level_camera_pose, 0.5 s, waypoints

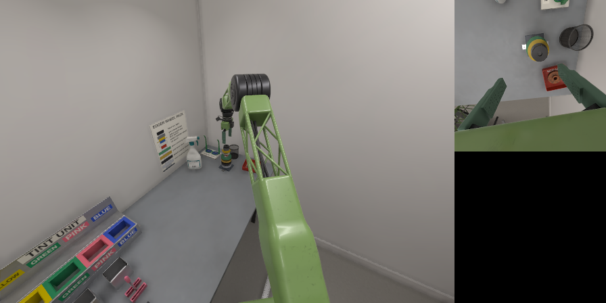R -1 558 1019, 0 100 1, 36 -1 93, 104. Head -7 33. Camera 851, 0 55 83, 100 0 0
R500640505500600501536499593104 E500500

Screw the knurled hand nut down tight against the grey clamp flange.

R500639504500600500536500593104
